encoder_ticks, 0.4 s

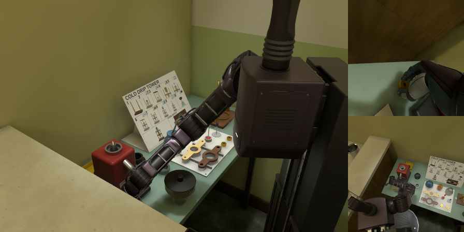R joints 31 20 -67 72 4 -48 62, 498 -50 17, 0 0 -100, 100 10 0, 18, tips 13 24 104, 20 55 105, 5 54 105, -8 34 54, -18 32 49. Torso joints 781. Base. Camera 245 653 860, 6 -86 -50, -100 -6 0
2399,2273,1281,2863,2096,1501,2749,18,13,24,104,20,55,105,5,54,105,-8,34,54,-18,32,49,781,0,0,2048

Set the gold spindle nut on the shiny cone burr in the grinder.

2409,2284,1269,2887,2105,1484,2757,3,14,38,100,19,48,103,5,46,102,-8,34,51,-17,33,47,781,0,0,2048
